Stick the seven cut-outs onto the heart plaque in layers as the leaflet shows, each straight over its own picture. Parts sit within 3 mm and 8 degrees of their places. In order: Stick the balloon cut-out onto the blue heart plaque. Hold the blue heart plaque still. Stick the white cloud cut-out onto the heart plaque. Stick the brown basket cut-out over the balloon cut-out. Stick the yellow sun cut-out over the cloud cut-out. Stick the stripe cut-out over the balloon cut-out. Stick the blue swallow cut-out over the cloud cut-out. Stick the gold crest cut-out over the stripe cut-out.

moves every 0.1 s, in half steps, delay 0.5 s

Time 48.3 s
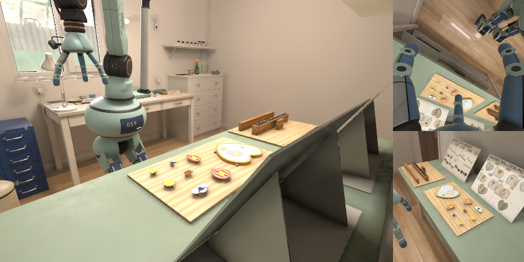C518 R402515434500600499560501580142t500418647i571541647m429541647e406415512

hold
B504498498
B516493492
B530486484
B541479478
B547476475
B546477475
B539481479
B527487485
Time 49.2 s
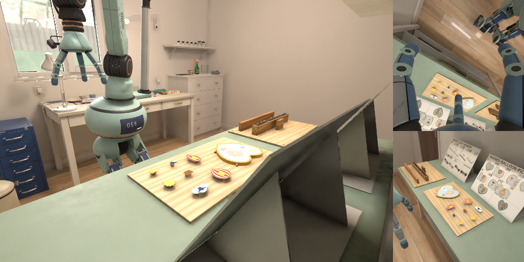C518 R402515431500600499562501579142t500418647i571541647m429541647e407415510

B513494492
hold
hold
hold
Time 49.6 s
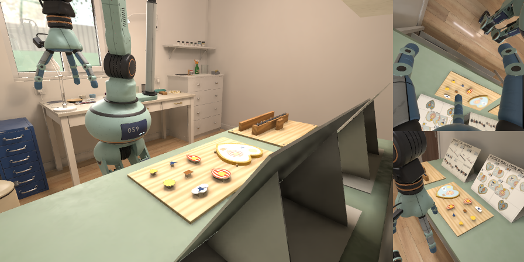C518 R405516409500600500567501574142t500418647i571541647m429541647e415415490

hold
hold
hold
hold
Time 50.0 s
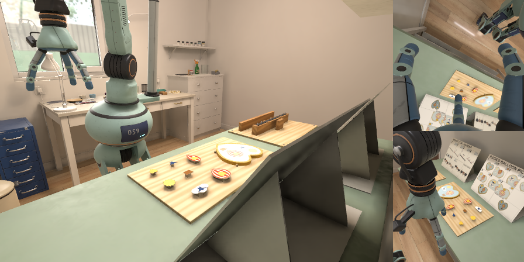C518 R405515405499600499569501573142t500418647i571541647m429541647e417415482

hold
hold
hold
hold
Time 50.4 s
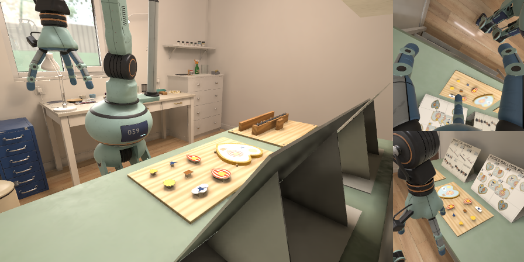C518 R405515405499600499569501573142t500418647i571541647m429541647e417415483

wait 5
R521510497500502500500t500509500i492495500m508495500
R541520494500504500500t500512500i490494500m510494500
R554526493500506500500t500511500i490495500m510495500
R559528491500508500500t500508499i491495499m509495499
R563530489500508500500t500506500i491495500m509495500
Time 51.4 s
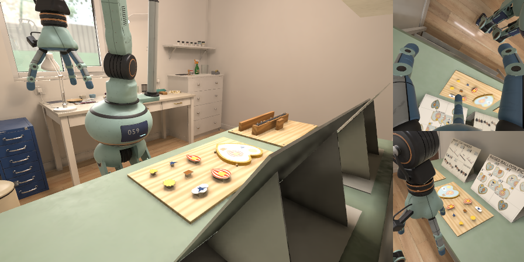C518 R405515405499600499569501573142t500418647i571541647m429541647e417415483

R563530489499508498500t500505500i491494500m509494500
R564530491499508498500t500506500i490494500m510494500
R564530491500508500500t500507500i490494500m510494500
R564530491500508500500t500508500i490495500m510495500
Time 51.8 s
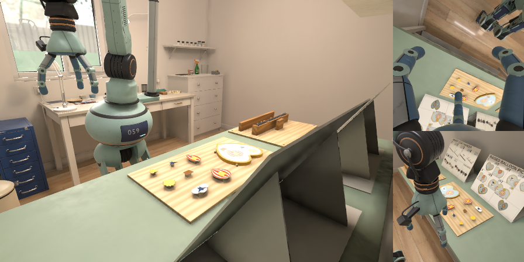C518 R413519404499600499571501571125t500429647i561535647m439535647e418416481

R564530491499508498500t500508500i490494498m510494498
R564530491499510498500t500508500i490494494m510494494
R564530491501510497500t500508500i490494491m510494491
R563530489501508497500t500509500i495497494m505497494
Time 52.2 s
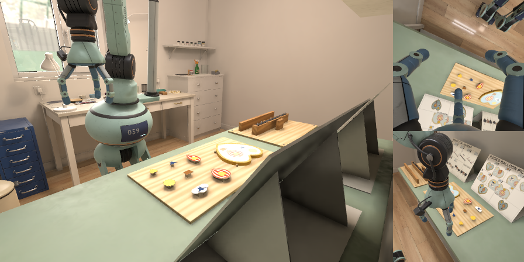C518 R427526402499600499575501566104t500437647i550529647m450529647e421418476

R563530489499508498500t500511495i496498495m504498495
R564530491500508500500t500512491i498499497m502499497
R564530491500508500500t500508495i497498498m503498498
R564530491499508498500t500503501i494497497m506497497
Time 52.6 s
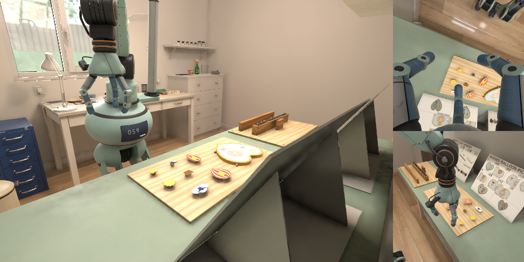C518 R441532400499600499579501561077t500447647i538522645m462522645e426421470

R564532491499508498500t500501500i500500499m500500499
R564532491499508498500t500502497i500500499m500500499
R564530491499510498500t500504496i497498499m503499499
R564530491500510500500t500501496i502501501m498501501
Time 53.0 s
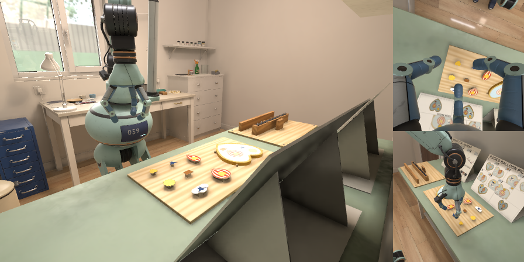C518 R455539398499600500583501556058t500460642i531518637m469518637e432425464

R563530489500508500500
R565530488499508498500
R563530489499508498500
R562530492499508498500
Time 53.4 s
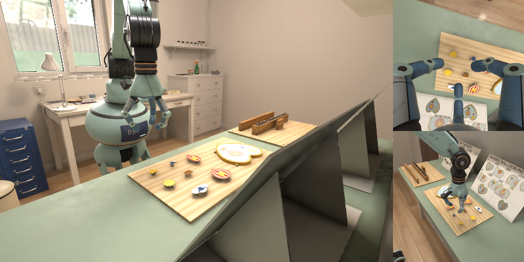C518 R469546396500600500586500550051t500464640i528516635m472516635e439431458

R564530491500508500500
R564530491500508500500
R564532491499508498500
R562530492499508498500
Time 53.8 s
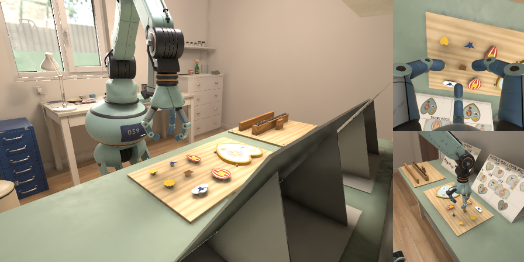C518 R484552393499600500590500544053t500465636i530517636m470517636e447438453

R564530491499508498500
R563530489499508498500
R561530490499508498500
R551524492499508498500
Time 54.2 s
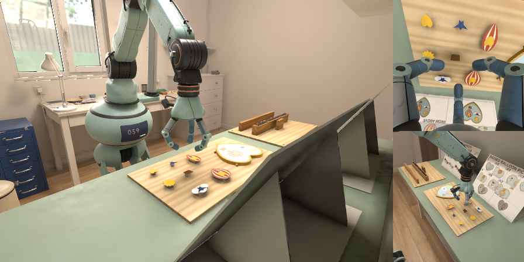C518 R498559391499600500592501538053t500465636i530517636m470517636e455448449

R540518495
R521510497500502500500
hold
hold
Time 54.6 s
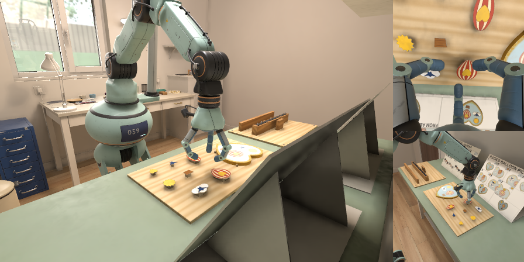C518 R512566389500600500595500533053t500465636i530517636m470517636e463459446

hold
R504522498
R504542498
R504542498
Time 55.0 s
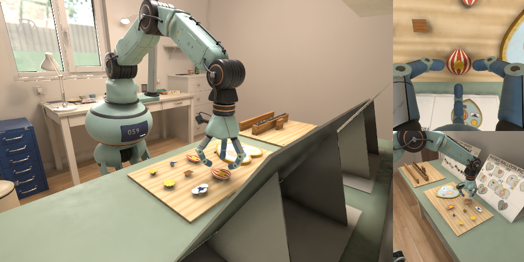C518 R520570388500600501596500529053t500465636i530517636m470517636e468467444

R500532500
R500518500
hold
R500500500
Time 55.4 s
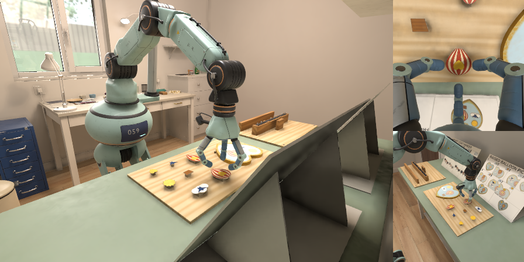C518 R521571388500600500596500529053t500465636i530517636m470517636e468468444

Rm504498497
Rt500504499i496498499m504498499
Rt500507497i492495497m507496497
Rt500509496i488493495m510494497
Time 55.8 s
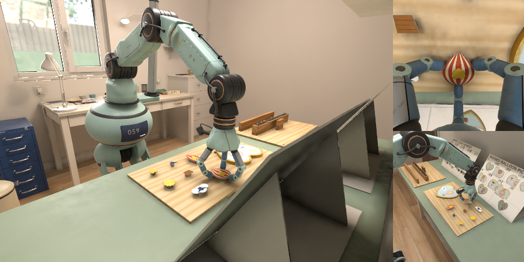C518 R521579388500600501596500529054t500465636i530517636m470517636e470473443

hold
R500502500t500504499i493496498m505497499
R500502500500500500500t500504497i495497496m505497496
R498498501t500505496i493497495m506497495
R500494500t500506496i492496495m507496495
R500486500t500508496i491495494m509495495
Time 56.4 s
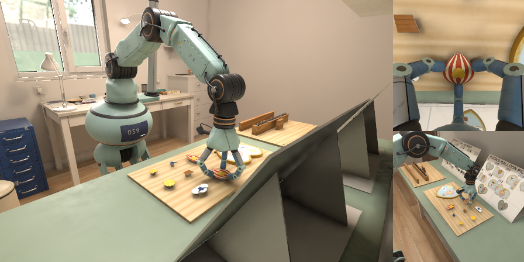C518 R521578388500600500596500529045t500469634i526515634m474515634e470472443

R500484500
R500490500
hold
hold
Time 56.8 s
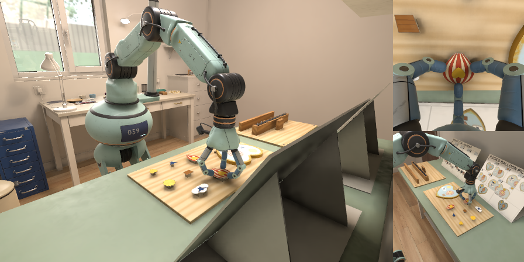C518 R521577388500600500596500529045t500469633i526516633m474515633e469472443

R503478507
R508460518
R520462544
R531478569
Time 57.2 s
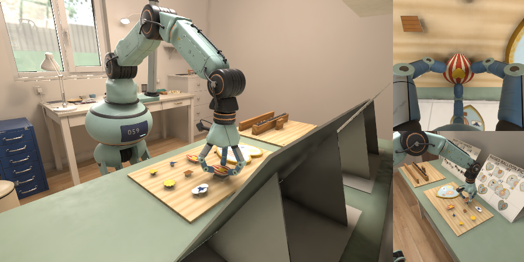C518 R521575388500600500596500529045t500469633i526516633m474515633e469470443

R538488584
R539496586
R537502582
R535506576500498500500
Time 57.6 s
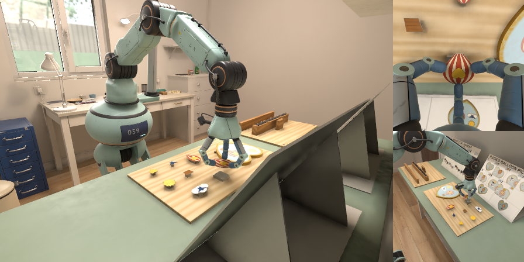C518 R522570391500600500596500529045t500469633i526516633m474515633e469467445

R528510566
R522518554
R517524536
R510526522
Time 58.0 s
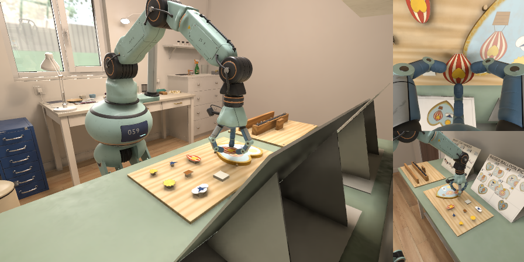C518 R530568409500600500596500529045t500469633i526516633m474515633e472460454

R504516509
R502506504
hold
hold
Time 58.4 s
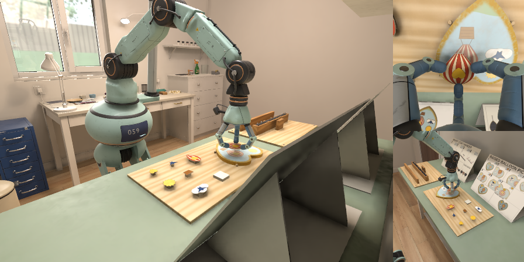C518 R536571423500600499596500530045t500469633i526516633m474515633e476458460

R502508499
R502516499
R501516502
R499514503
R498512501
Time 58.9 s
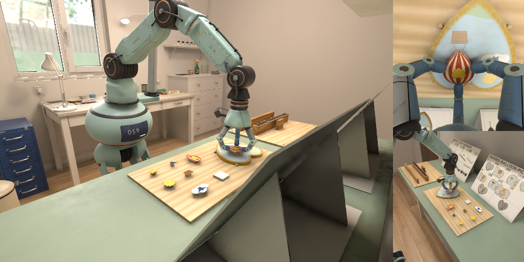C518 R537574425500600500596500530045t500469633i526516633m474515633e477459461

R500508500
R502504499
hold
hold
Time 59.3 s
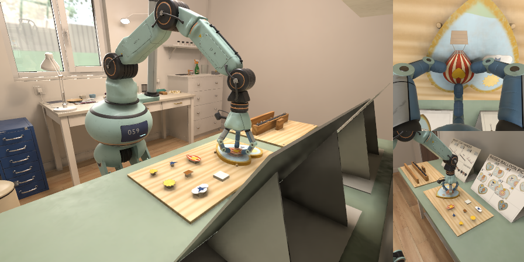C518 R537576425500600500596500530045t500469633i526516633m474515633e478461461

Rt500507497i491495496m508495496
Rt500503500i496498500m503498500
Rt500498503i502501504m497501504
Rt500496504i505502505m495503505
Rt500496503i506503505m494504505
Rt500496502i507504504m494504504
Rt500497500i507504504m497502502
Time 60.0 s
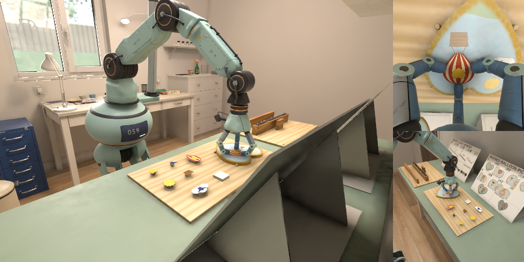C518 R537578425500600500596500529045t500469633i526516632m474515633e479462461

Rt500499500i505503503m496502502
R498508501501500502500
Rt500501500
Rt500500501m495502502
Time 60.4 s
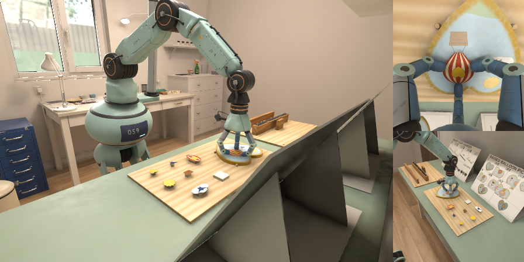C518 R538577425501600500596499529050t500466635i527515635m471517637e479462461

hold
Ri506503502m495503502
R500500500501496502500t500505496i498498496m503498496
R500484500500488500500i497498496
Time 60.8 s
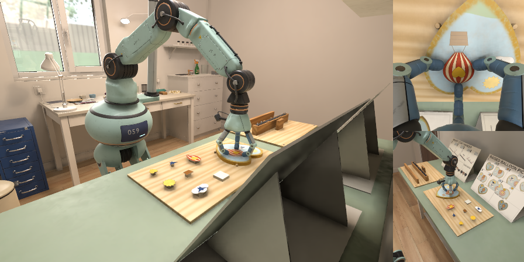C518 R537577425501600500596499529054t500464636i530518637m470517637e478462461

R494464487500480500500i495497496m504497496
R481452467500472500500t500500501i499499500m501500500
R470462443500468500500t500498502i499500500m501500500
R461482430500466500500t500500501
R458496422500466500500t500499501i498499498m503498498
R456500419500466500500t500500499i498499499m501499499
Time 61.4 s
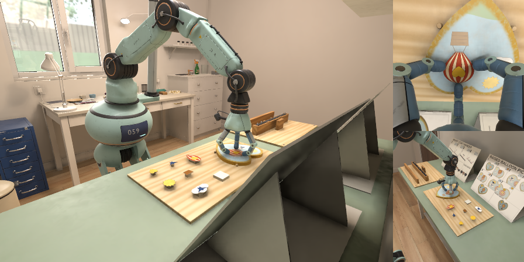C518 R537576425500600500594499533050t500468634i529517635m471516634e478461461

R455504420500466500500t500501498i499499499
R455504421500466500500t500502497i499499499m501500499
R456504419498466501500t500500499i498499500m501499500
R456504419498466501500i498499499m502499499
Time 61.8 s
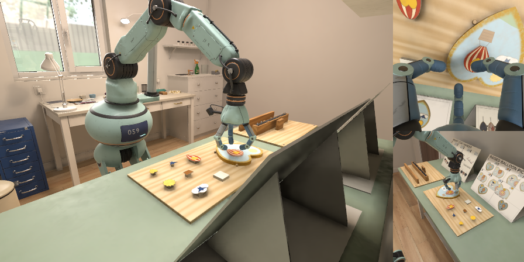C518 R531568414500600500584499554048t500468634i528516634m473516633e473458457

R459504424499468498500t500500501m501499500
R461502428499466498500t500499501i501500500m499500501
R465502437500466500500t500501500m498501501
R469502446498466501500
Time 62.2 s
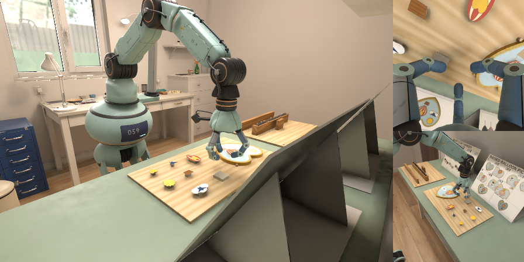C518 R522569396500600501567499574044t500469633i526515632m474515632e468462448

R476502456498470501500
R482502464500478500500
R489502476499486498500t500501500
R493502490i500501500
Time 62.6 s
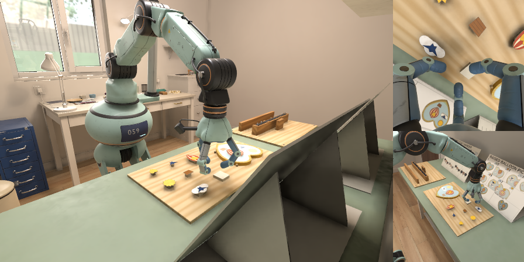C518 R513569379500600501546499589042t500469633i524514632m476514632e464469440

hold
hold
hold
R499522498
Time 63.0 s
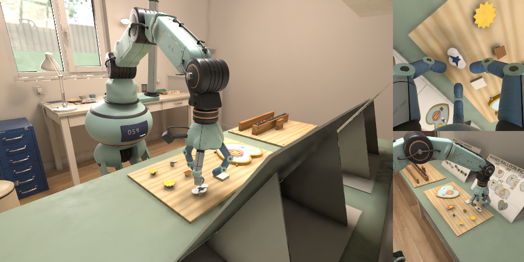C518 R507569369500600501525499597044t500469633i526514632m474515633e461475435

R499542498
R499544498
R500532500
R500516500
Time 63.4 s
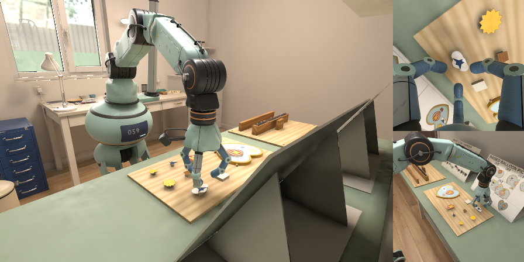C518 R506570368500600500523500597044t500470633i525515632m474515633e461475434

R500506500
R500500500
Rt500512500i490494500m510494500
Rt500503499i498499499m502499499
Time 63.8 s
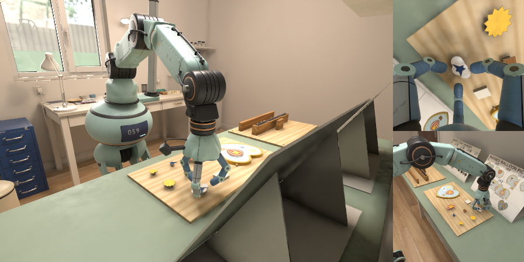C518 R506576367500600500523500597044t500470633i525515632m474515633e461479433

Rt500502499i498498499m503498499
Rt500502500i496497500m505498500
Rt500503501i497498501m504498501
Ri497498501
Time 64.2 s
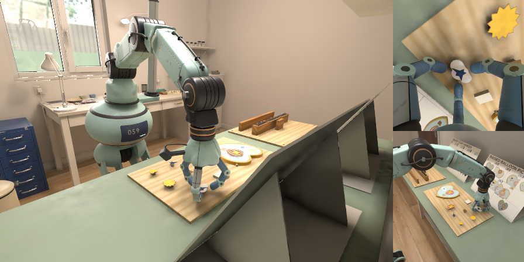C518 R506579367500600500523500597044t500470633i525515632m474515633e461481433

Rt500504500i501501500m499500500
Rt500499499i499500499m501499499
Rt500501498i496498498m504498498
hold
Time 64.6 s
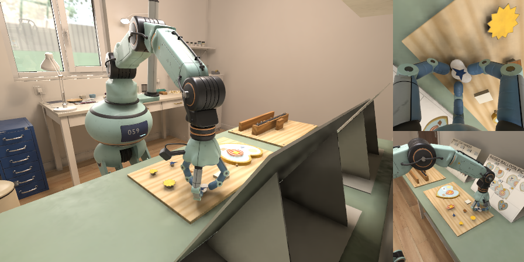C518 R506578367500600500523500597033t500475632i521512632m479512632e461480433

hold
hold
R500500500
hold
R500498500
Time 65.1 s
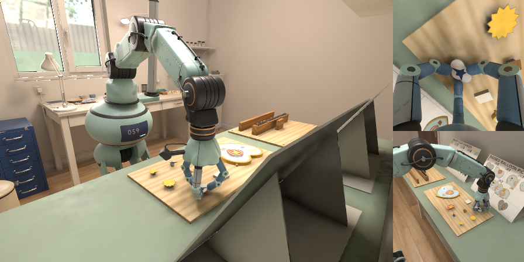C518 R506578367500600500523500597028t500478632i520511632m481510633e461480433

hold
R500496500
R500496500
R500490500
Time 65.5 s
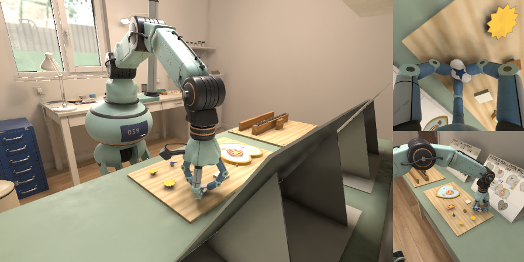C518 R506578367500600500523500597028t500478632i520511632m481510632e461480433

R500484500
R500486500
R500494500
R500498500
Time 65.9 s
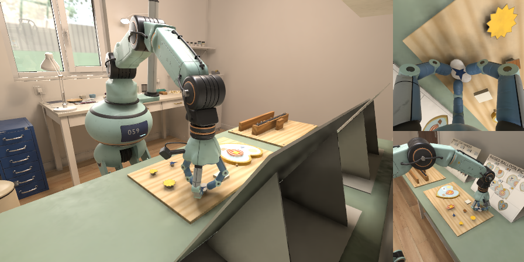C518 R506578367500600500523500597028t500478632i520511633m481510633e461480433

hold
hold
R506476508
R513456523
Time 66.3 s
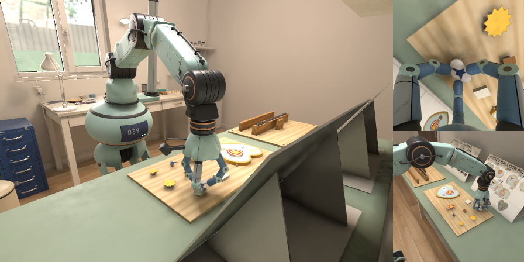C518 R506575367500600500523500597028t500478632i520511633m481510633e461478433

R529462553
R545480579
R554492590501500502500
R555498591
R553500592
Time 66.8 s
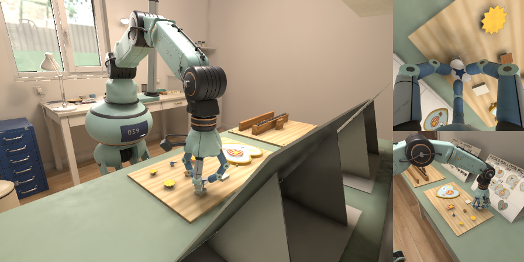C518 R507572369500600500523500597028t500478632i520511633m481510633e461477434

R552498591
R553500592
R554500594
R554500594
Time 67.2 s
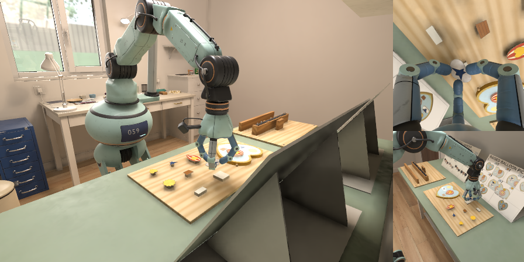C518 R517568386500600500523500597028t500478632i520511633m481510633e465466442

R553498592
R551500589
R547504584
R543510575
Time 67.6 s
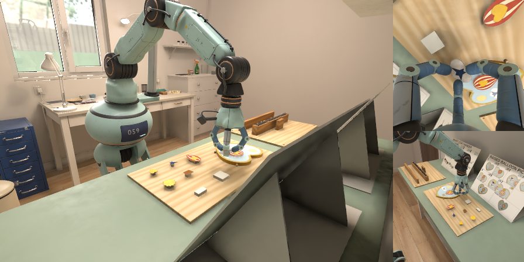C518 R528568406500600500523500597028t500478632i520511633m481510633e471460452

R534516561
R524526542
R513530525
R508518512
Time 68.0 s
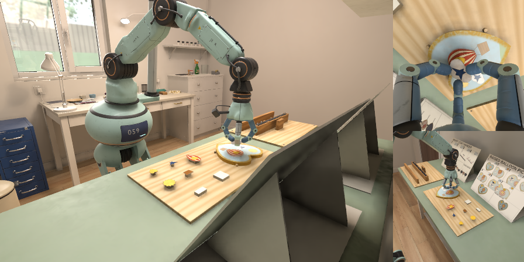C518 R540568426500600500523500597028t500478632i520511633m481510633e476457462

Rt500501500m503499499
hold
hold
R499510498i496499498
